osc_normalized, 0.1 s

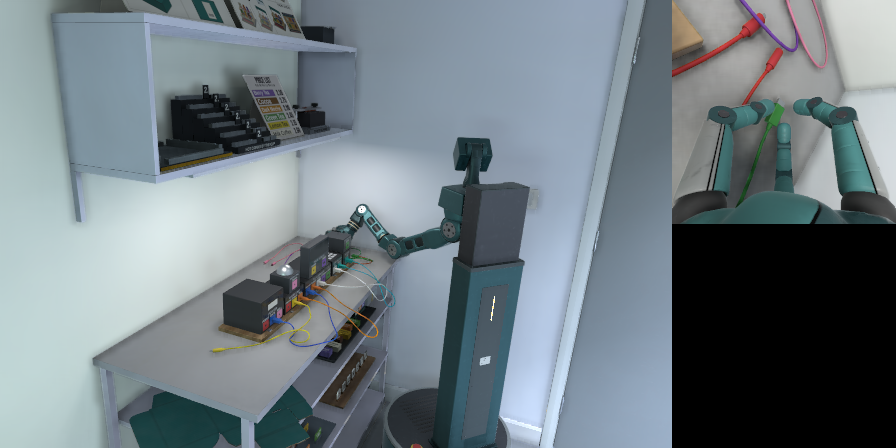R 655 316 866, 54 54 -65, 84 -38 38, 27, tips 0 -22 153, 19 11 152, -19 11 152. Base. Camera -1417 1133 1671, 88 -36 -30, -37 -93 4

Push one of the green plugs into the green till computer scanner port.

[0.000, -0.002, -0.011, 0.000, 0.000, 0.000, 0.63, 0.000, 0.000, 0.000, 0.000, 0.000, 0.000, 0.000, 0.000, 0.000, 0.000, 0.000, 0.000]
